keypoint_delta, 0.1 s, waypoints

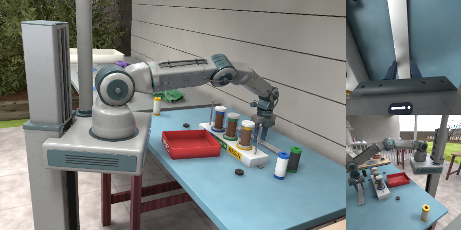R 445 543 1256, -1 100 0, 89 1 46, 34. Base. Camera 557, 3 34 94, 100 -7 0

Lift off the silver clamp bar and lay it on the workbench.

R499502500485500492516501506 B500500500
